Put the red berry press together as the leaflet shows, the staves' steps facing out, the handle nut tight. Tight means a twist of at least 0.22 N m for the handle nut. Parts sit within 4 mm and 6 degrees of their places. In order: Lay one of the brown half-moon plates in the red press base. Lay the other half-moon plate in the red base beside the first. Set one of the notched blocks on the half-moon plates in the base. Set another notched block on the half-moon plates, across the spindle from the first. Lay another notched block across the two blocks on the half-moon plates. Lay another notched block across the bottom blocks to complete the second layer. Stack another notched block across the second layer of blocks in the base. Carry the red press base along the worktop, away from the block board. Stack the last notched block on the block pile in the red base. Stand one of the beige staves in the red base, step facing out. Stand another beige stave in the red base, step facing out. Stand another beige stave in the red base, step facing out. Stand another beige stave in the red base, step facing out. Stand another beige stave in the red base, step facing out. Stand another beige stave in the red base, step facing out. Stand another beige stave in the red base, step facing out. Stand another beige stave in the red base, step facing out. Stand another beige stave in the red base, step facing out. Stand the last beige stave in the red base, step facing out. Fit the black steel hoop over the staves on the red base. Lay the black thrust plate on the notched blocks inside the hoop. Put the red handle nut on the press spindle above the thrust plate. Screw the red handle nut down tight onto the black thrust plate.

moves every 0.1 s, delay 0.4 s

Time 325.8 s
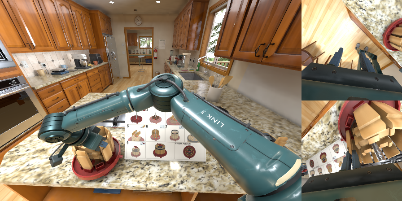C528 R444597319519588543408501539006e506529309 L367569273499600498590502544053e362540205

R500489499
R500481500
R502480500
R506484500e507486500
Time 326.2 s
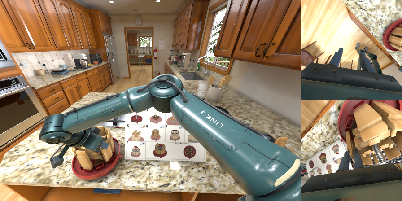C528 R444599319519588543408501539016e506530309 L367569273499600498590502544053e362540204

R519488501e517486506
R533492502500501500500
R548494502498504500500
R558496503497507501500
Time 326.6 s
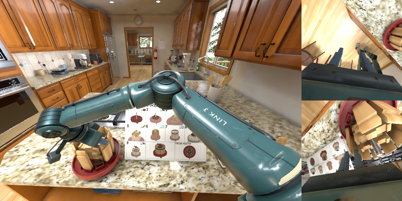C528 R445592319519588543408500539016e507527309 L367569273499600498590502544053e362540204

R564497503497509502500e558492516
R564498502496509502500e560493511
R565498501496510501500e562496507
R565499502496511501500e563499502
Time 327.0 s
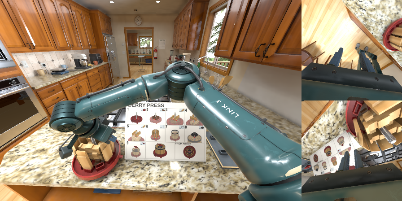C528 R457588320519589542409500541016e519522314 L367569273499600498590502544053e362540204

R565500502496512502500
R564500502495513503503
R564500502495513503500
R564500502495514503505
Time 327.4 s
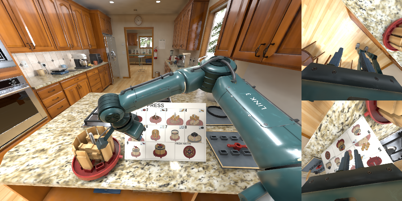C528 R484587321521591535415500552016e544519319 L367569273499600498590502544053e362540204

R563501502496514503500e567514471
R564501502496514504500e566517463
R563501502496514505500
R563501502496514505504
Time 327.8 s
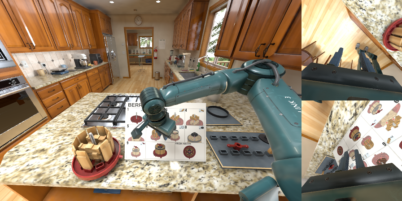C528 R512587322523594526426500567019e574522315 L367569273499600498590502544053e362540204

R563502503497514504500
R562502503497514504500
R562501504497514505500
R562501504498514505504
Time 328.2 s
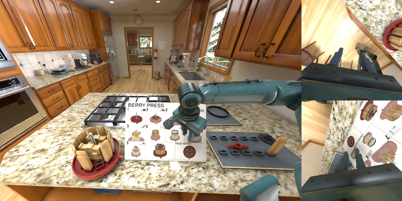C528 R539587323521597516441500581021e601530300 L367569273499600498590502544053e362540204

R563502504498514505500
R563502504498513504500e510525463
R562502505499512504500
R562503506499512504500
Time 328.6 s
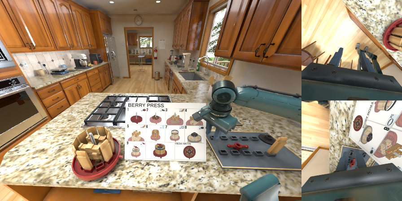C528 R569587324515599506461500592029e621546273 L367569273499600498590502544053e362540204

R564503505499512504500
R564503505500511504500
R563503505500510503500
R564503506500510502500
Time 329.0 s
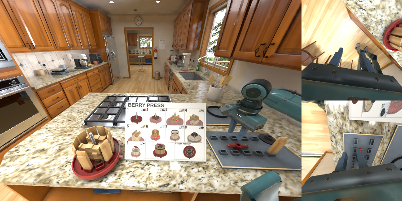C528 R595588326509600502479500598029e624554259 L367569273499600498590502544053e362540204

R564504506500508502500
R564505506500506502500
R559506506500504501500
R552506505501502499500
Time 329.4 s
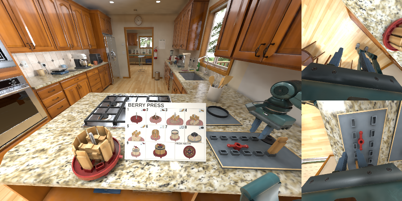C528 R619589327503600500493500600029e625556255 L367569273499600498590502544053e362540204

R538506504
R524506503
R512504503
hold
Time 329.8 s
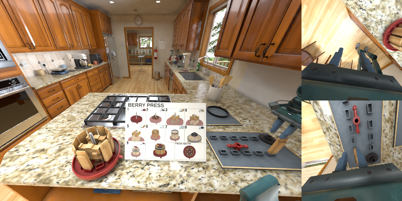C528 R647592329499600499503501600029e624552260 L367569273499600498590502544053e362540204

hold
hold
R500507501
R500514502499501499500
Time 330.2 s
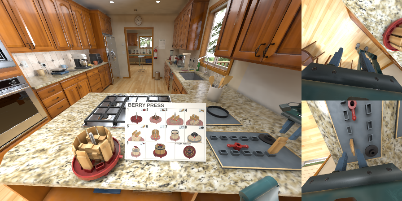C528 R656594329500600500503500600029e624550262 L367569273499600498590502544053e362540204

R500517501
R500516501
R500514500e499505497
R500512500500500499471
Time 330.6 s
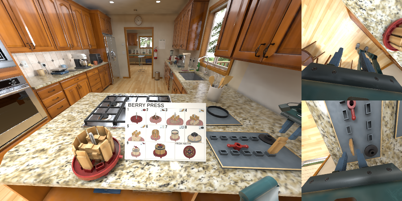C528 R656596330500600500503500600029e624550262 L367569273499600498590502544053e362540204

hold
R500502500500500500500
hold
hold
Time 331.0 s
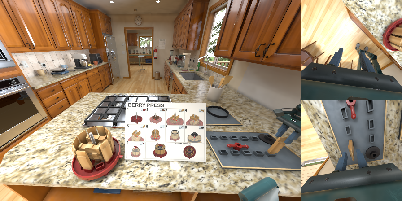C528 R656602330501600499504501600029e624551262 L367569273499600498590502544053e362540204

hold
R500499500
R500491500
R499482500
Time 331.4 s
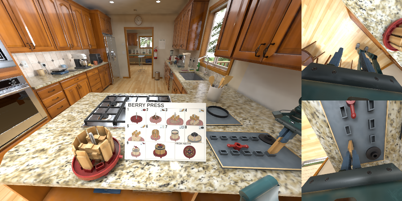C528 R656603330502600499504501600006e624552262 L367569273499600498590502544053e362540204

R499478500
R497478500
R487480499
R474481498
R458482496500499500500
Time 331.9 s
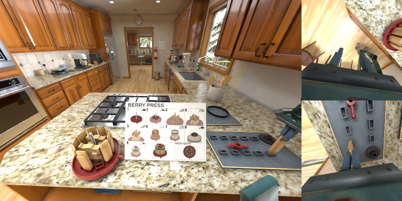C528 R656600330501600499504501600006e624551262 L367569273499600498590502544053e362540204

R446483495500498501500e501510488
R439486495499496501500
R438487495499495501500
R436489494499495501500
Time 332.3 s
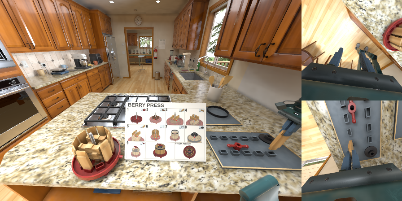C528 R651591330502600499504500600006e624551261 L367569273499600498590502544053e362540204

R436490494499494501500
R436491494499493501500
R436492494499493501500
R436493494500493502500
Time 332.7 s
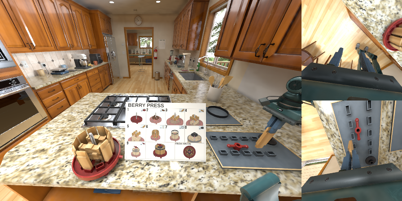C528 R627585328502600500499500600006e624554257 L367569273499600498590502544053e362540204

R435494494500493502500
R435495494499493501500
R436496495499492501500
R435498495500492501500
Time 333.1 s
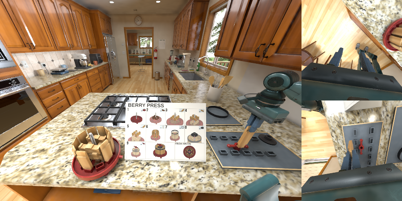C528 R600581326502600500490501600006e624552260 L367569273499600498590502544053e362540204

R436499494500492501500
R436499493499492501500
R435500493499492501500e470476545
R434502494500492501500
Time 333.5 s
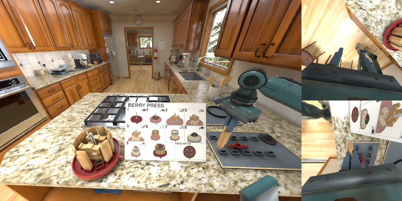C528 R569579323501600500478500598006e620544275 L367569273499600498590502544053e362540204

R436503494500493501500
R436504493499493501500
R436505492500493501500e447483539
R436506492500494501500e444484534
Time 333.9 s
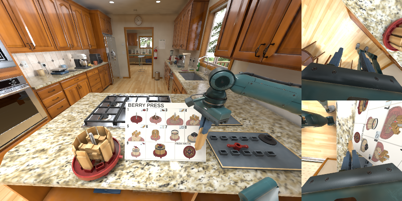C528 R545579321501600499468501595006e612537289 L367569273499600498590502544053e362540204

R436506491500494501500e441487530
R436507490500495501500e438490525
R436507490500495501500
R436508488
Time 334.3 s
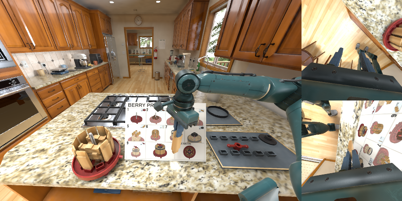C528 R518580318500600500458501591006e593529307 L367569273499600498590502544053e362540204

R437507486500498501500
R437506484e435497502
R437505483e435496496
R438504484
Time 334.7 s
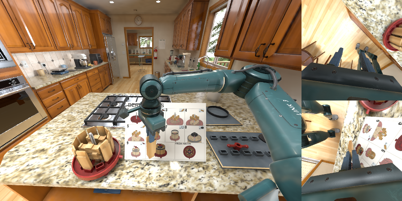C528 R492583314500600499451501587006e567524318 L367569273499600498590502544053e362540204

R438505487
R445507497
R454508507
R466509515
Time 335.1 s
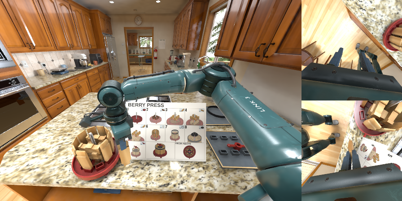C528 R466585307500600499449501586006e540523320 L367569273499600498590502544053e362540204

R478509517
R489506512
R497503505501500500500e497498498
hold
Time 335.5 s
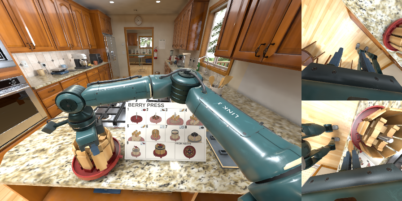C528 R443588305500600498449501586006e518527315 L367569273499600498590502544053e362540204

hold
R498504501
R498507502
R499509502
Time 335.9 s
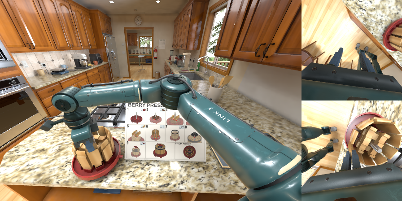C528 R437591309500600499449500586006e513529313 L367569273499600498590502544053e362540204

R499509501
R500509501
R499510500
R500510500499500500500
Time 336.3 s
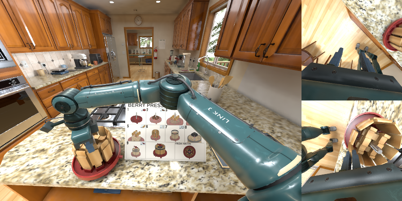C528 R437592309500600499449501586006e512530313 L367569273499600498590502544053e362540204

R500509500
R500505500
hold
hold
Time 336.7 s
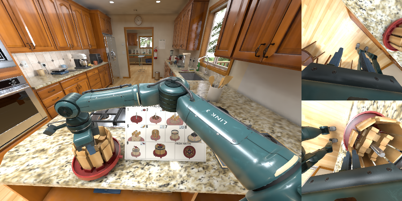C528 R437597310500600499449501586006e512533313 L367569273499600498590502544053e362540204

R500501500500500500510
hold
hold
hold
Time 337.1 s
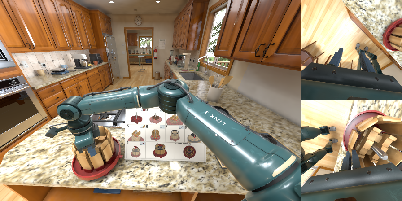C528 R437598310500600499449501586006e512534314 L367569273499600498590502544053e362540204

R500495500
R500485500
R501479500
R503480500
R512485502500501500500e511488503
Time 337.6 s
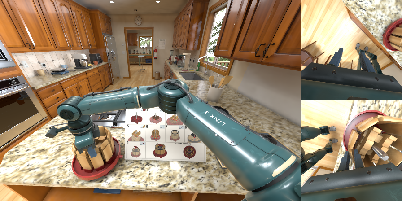C528 R437599310500600499449501586016e512534314 L367569273499600498590502544053e362540204

R525489505500504500500e526488509
R541492508500509500500e540489514
R553494511500514500500e551490515
R561497512500519500500e559492513
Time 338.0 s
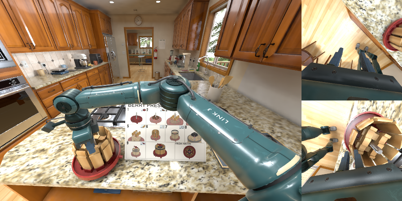C528 R437592310500600499449501586016e513531314 L367569273499600498590502544053e362540204

R563499512499522500500e562495509
R563500513499524499500e562497504
R562501513500526499500e561499499
R563502512500527499500e562501494
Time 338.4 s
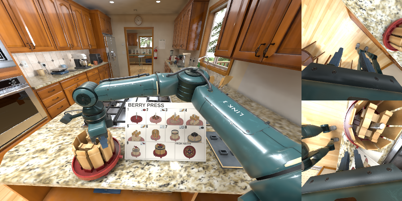C528 R453588313500600500460500592016e528526318 L367569273499600498590502544053e362540204

R563504512500527500500e562501488
R563504513500527500500
R562505513499526499500
R562506513499523499500
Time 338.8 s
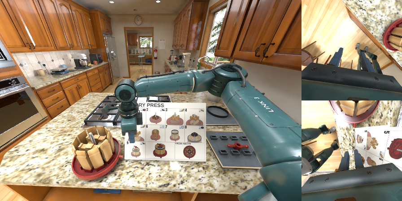C528 R483587319499600500498500600016e562524319 L367569273499600498590502544053e362540204

R563507513500521499500
R559508511500517500500e547513469
R553510510500512500500
R541511509500506499500
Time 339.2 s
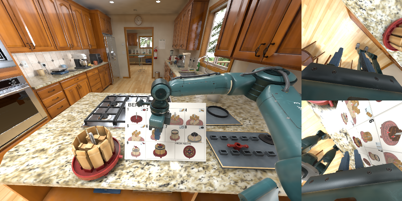C528 R506589324499600500532500595016e581526314 L367569273499600498590502544053e362540204

R528511506500503499500
R514508504
R505504501
R501501500
